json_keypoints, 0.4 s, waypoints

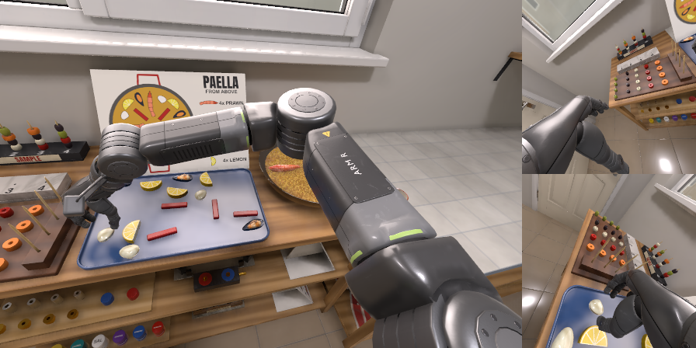R 565 2 57, 0 0 -100, 71 70 0, 42, tips 15 18 124, 24 76 125, 6 75 125, -10 40 66, -21 39 59. L 444 400 240, 0 0 -100, -100 0 0, 96, tips 15 12 123, 21 -106 124, 4 -106 125, -13 -107 122, -28 -104 102. Base. Head -39 34. Camera 140 -54 481, 56 -52 -65, -62 -78 10
{"right": {"points": [565.0, 1.3, 176.5, 543.0, -20.3, 56.5, 587.3, 23.3, 56.6], "thumb": [14.9, 18.2, 124.5], "index": [24.1, 75.6, 125.4], "middle": [6.1, 75.0, 125.4], "ring": [-10.2, 40.1, 66.3], "little": [-21.1, 39.4, 59.4]}, "left": {"points": [443.9, 400.6, 360.2, 385.6, 400.3, 240.4, 501.6, 400.3, 240.1], "thumb": [15.1, 12.0, 123.1], "index": [21.1, -105.7, 124.2], "middle": [4.0, -106.2, 125.3], "ring": [-12.5, -106.9, 121.5], "little": [-28.1, -104.4, 102.2]}, "base": [0.0, 0.0, 0.000], "head": [-0.678, 0.586]}

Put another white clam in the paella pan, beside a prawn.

{"right": {"points": [554.9, -5.2, 162.8, 544.0, -15.3, 40.6, 583.3, 23.4, 46.4], "thumb": [14.9, 23.2, 124.5], "index": [23.1, 73.6, 125.4], "middle": [6.1, 73.0, 125.3], "ring": [-10.4, 40.5, 65.7], "little": [-20.8, 39.6, 59.3]}, "left": {"points": [443.8, 400.5, 360.3, 385.5, 400.3, 240.4, 501.5, 400.4, 240.1]}, "base": [-0.2, -0.1, 0.000], "head": [-0.675, 0.586]}
